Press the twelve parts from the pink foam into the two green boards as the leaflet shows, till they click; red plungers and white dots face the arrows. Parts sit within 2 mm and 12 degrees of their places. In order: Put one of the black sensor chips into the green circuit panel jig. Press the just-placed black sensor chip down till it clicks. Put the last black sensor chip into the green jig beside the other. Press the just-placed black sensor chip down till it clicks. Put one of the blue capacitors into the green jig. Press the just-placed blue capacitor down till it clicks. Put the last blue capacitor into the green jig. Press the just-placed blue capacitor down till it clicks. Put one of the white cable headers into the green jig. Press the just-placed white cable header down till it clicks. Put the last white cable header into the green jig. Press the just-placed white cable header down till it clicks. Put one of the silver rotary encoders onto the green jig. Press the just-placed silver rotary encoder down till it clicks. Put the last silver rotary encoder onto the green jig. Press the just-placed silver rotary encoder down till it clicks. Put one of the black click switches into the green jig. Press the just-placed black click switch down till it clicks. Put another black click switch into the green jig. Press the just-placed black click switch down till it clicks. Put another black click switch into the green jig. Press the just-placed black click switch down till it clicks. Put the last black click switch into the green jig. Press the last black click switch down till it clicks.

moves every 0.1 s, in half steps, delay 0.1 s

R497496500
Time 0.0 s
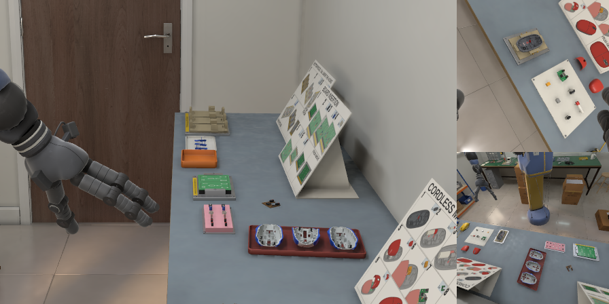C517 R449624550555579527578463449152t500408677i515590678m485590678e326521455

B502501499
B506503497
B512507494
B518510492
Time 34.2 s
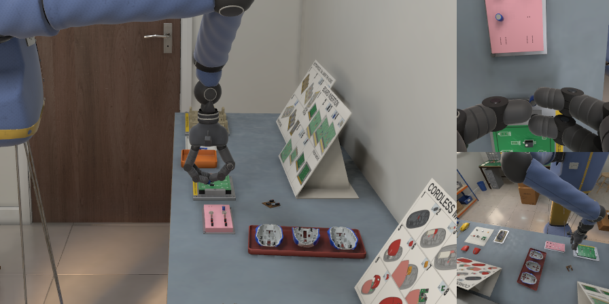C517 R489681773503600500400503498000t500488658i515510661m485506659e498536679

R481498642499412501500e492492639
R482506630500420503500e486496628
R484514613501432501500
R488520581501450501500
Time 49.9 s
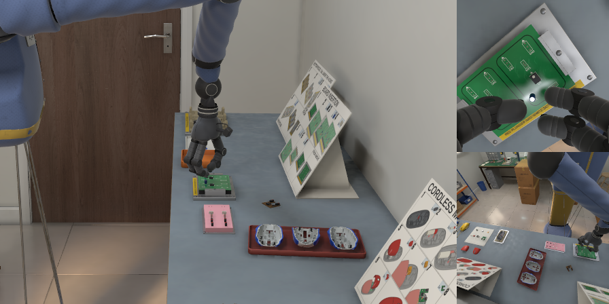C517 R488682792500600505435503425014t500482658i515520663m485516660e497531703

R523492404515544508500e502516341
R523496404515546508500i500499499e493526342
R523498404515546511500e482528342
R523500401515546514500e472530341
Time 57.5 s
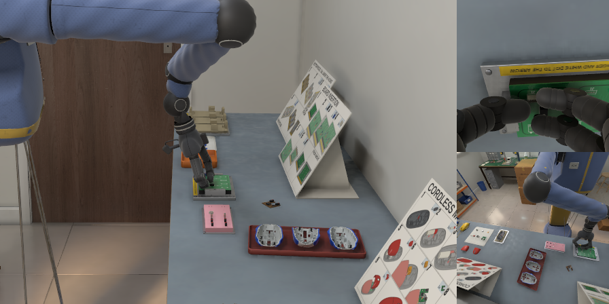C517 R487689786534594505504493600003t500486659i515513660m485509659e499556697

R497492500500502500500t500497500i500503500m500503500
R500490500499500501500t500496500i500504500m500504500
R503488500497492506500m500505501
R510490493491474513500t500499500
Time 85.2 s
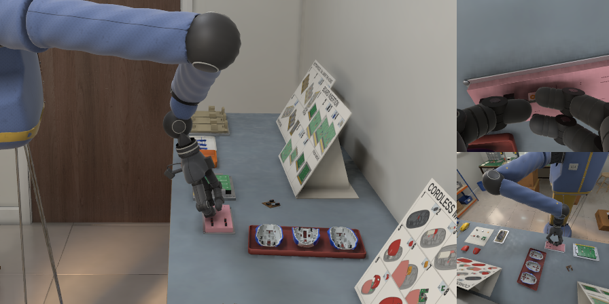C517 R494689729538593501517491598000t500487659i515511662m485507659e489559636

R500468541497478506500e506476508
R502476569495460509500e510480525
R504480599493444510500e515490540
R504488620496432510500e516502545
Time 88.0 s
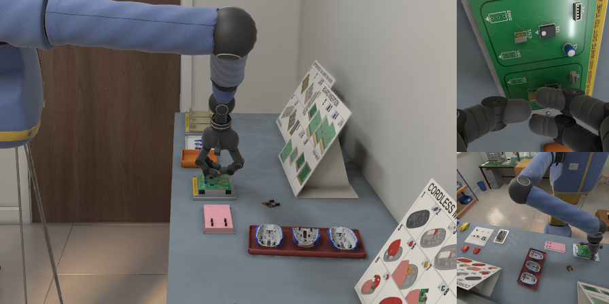C517 R497687808499593538402493516000t500487659i515511662m485507659e499561678

R497504500
hold
hold
hold
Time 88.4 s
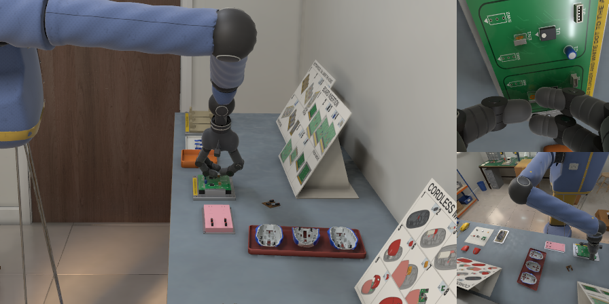C517 R496688808499593538402493516000t500487659i515511661m485507659e499561678

hold
hold
R499498501500496500500t500501500i500497499
R499498501500494500500t500499500i500499500
R499496501500500500500t500498500i500502500m500502500
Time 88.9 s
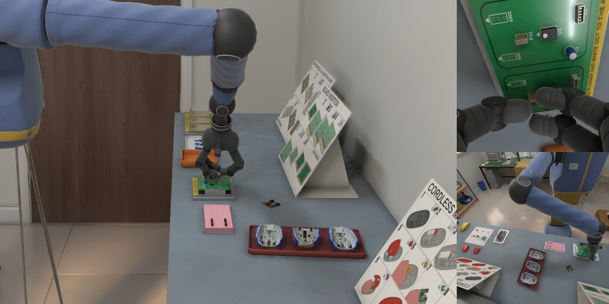C517 R497688808498593538401492514000t500487659i515511661m485507659e499561678

R499492501500504500500t500497500i500503500m500503500
R500486503496504499500t500496500i500505500m500506500
R504486504490502499500i500505499m500508500e503476532
R510492509479500497500t500498499i500503499
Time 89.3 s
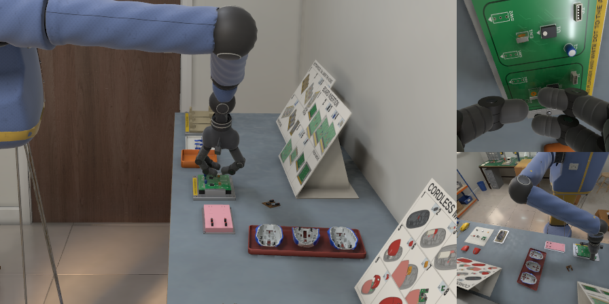C517 R497686808499593536401493516007t500483659i515515661m485511659e499560678

R516498512467500494500
R516500512469500496500m500502501
R510504509477500495500
R502510504
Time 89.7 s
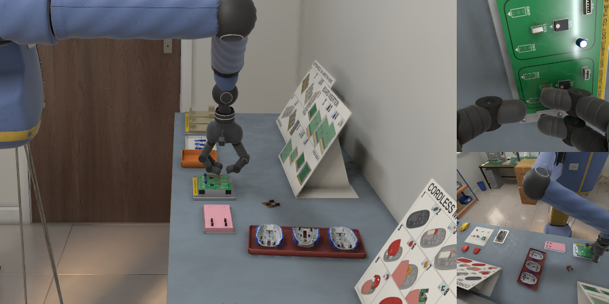C517 R501687810501599517401498516012t500482658i515517661m485516660e499553696

R496516502496502499500
R496520502
R494522503499500499500
hold
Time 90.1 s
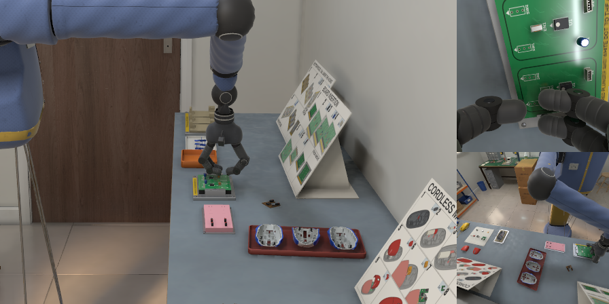C517 R500689810502599514402499517011t500482658i515514656m485517660e499553702

Ri500504507
Ri500506508
Ri500507509
R501512501i500507510
R506502500i500508511
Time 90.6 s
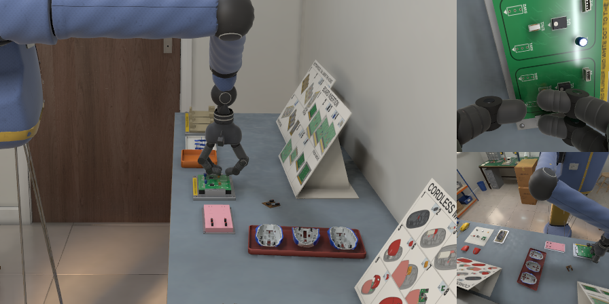C517 R500689810502599513401499517010t500482658i515513655m485517660e499553703

R507490498i500509511
R503482497i500508509e501486487
R498476493501494499500e500478492
R494472471498482496500i500504502
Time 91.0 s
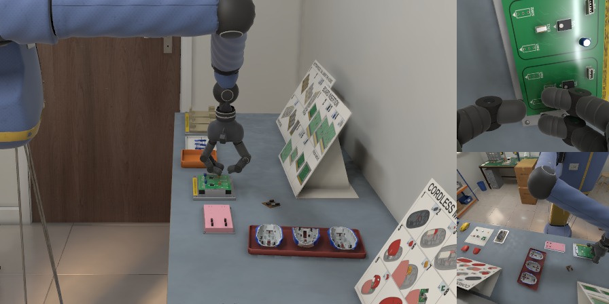C517 R501686810502599513401500517013t500482658i515519664m485517660e499551702

R495472444495468493500i500497496
R495480411491450492500i500495494
R496486383487436491500i500495495e496444439
R497492361485424492500e493440428
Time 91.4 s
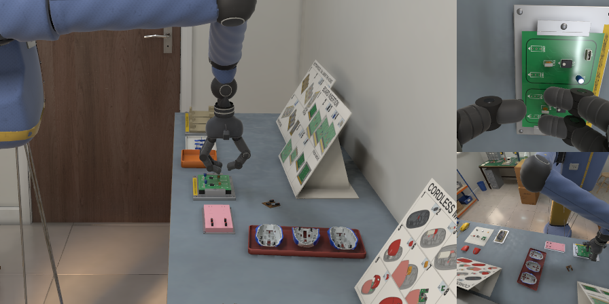C517 R501682797504599510400504493014t500482658i515519663m485517660e499542694

R495496349483416492500e488438427
R496498342480412495500e485442427
R494498340479410497500e483446427
R493500347480414498500e481454431
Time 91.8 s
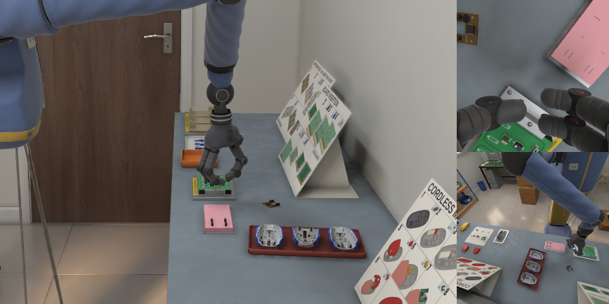C517 R500681764506600501424506435012t500482658i515517661m485517660e496528677

R495504357480422501500e483470433
R496514380482434502500e489516420
R497524405485446502500e495564408
R497532438489466503500e498578425
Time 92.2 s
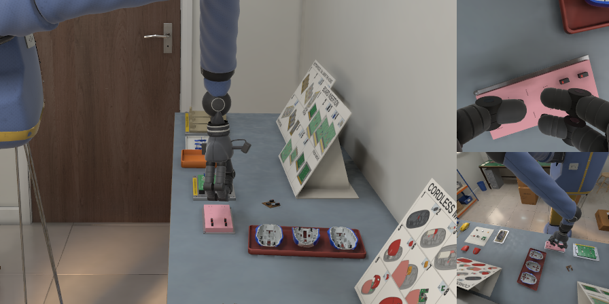C517 R500682733509599493474495404012t500482658i515517661m485517660e492523660

R499532469493482502500e501570455
R498526490e502556472
R497516500e502542486
R499506501e501524493
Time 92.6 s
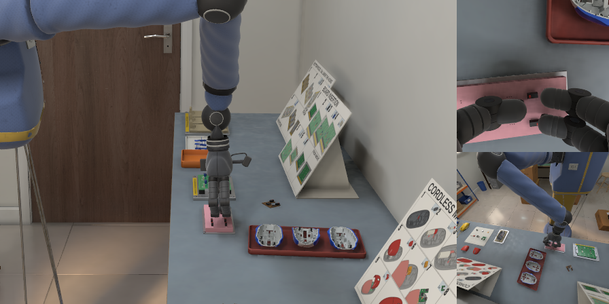C517 R499689723509599489491490401012t500482658i515517661m485517660e492537648

R499502501
hold
hold
hold
R499502501e498516485
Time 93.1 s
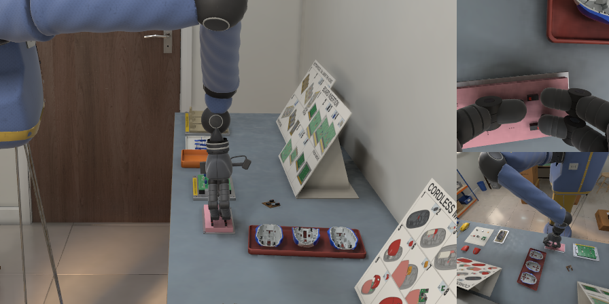C517 R499691723509599489491490401012t500482658i515517661m485517660e492540647

R499506501501502499500e498530485
Re496530480
R499502501e496528483
R497500503e498520490
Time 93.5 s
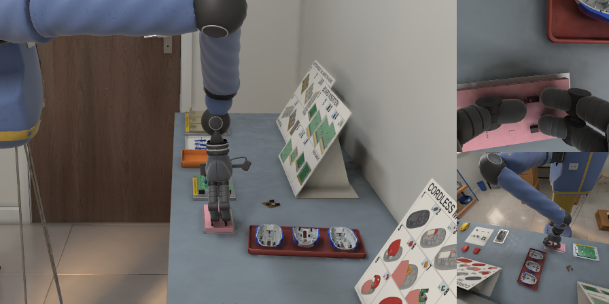C517 R500692723509599489490490401012t500482658i515517661m485517660e492544645

hold
hold
hold
hold
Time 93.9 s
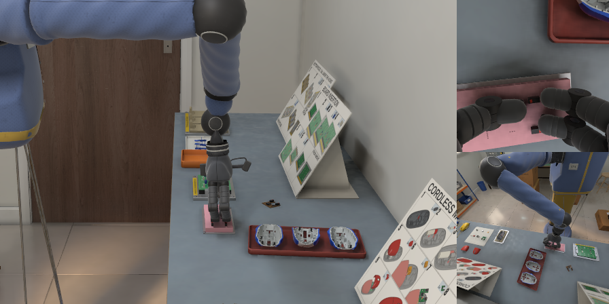C517 R500692723510599489490490401012t500482658i515517661m485517660e492546644

Rt500504500i500494499m500495500
hold
Ri500494500m500495500
Rt500504500i500499500m500495500
Rt500499500i500500499m500495500
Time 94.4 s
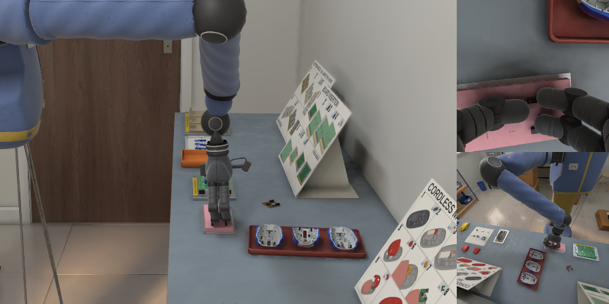C517 R500692723510599489490490401005t500485659i515513661m485512660e492546644

Rt500500499i500497498m500499499
Rt500501498i500495497m500500498
Rt500502498i500496498
R499496501t500503498i500495498m500499499
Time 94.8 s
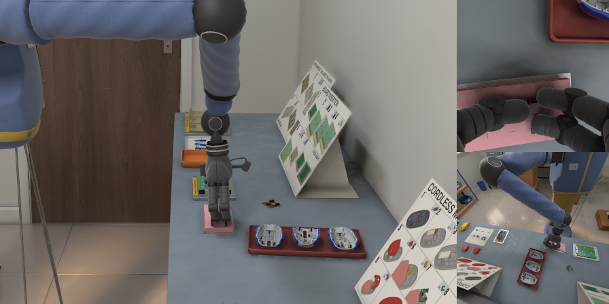C517 R500692723510599489490490401004t500485658i515513660m485509659e492546644

R499490501t500503499
R497478503
R497464503
R499456516500510500500
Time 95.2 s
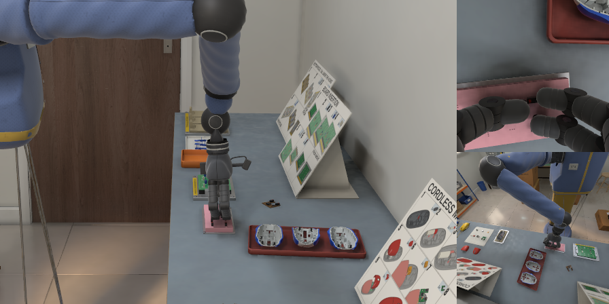C517 R500690723509599489490490401003t500485658i515513661m485508658e491545643

R500458538501524501500
R499470567501538501500
R501480593503554503500e523508575
R501488612503568503500e525518591
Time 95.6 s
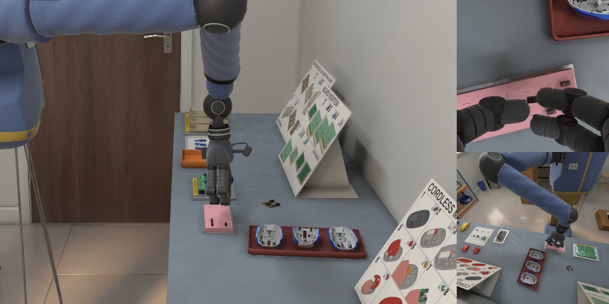C517 R500682731507599489473492404003t500485659i515513661m485508658e493541649

R503492627501576501500e524530604
R502496634501582501500e520540611
R502498640501586501500e516544610
R502498637499584501500e511516618
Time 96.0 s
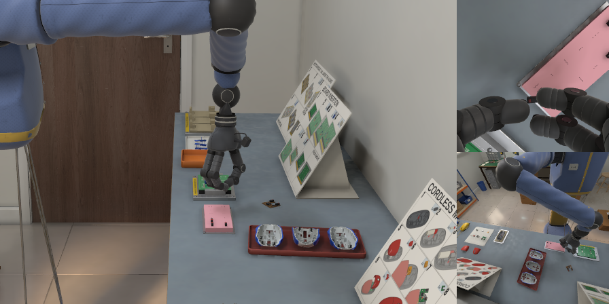C517 R500681758499599489426492433003t500485659i515513661m485508658e498547671

R500502627497578503500e502480632
R501504615496568502500e497488616
R500512595497558500500e495526585
R500520568497542500500
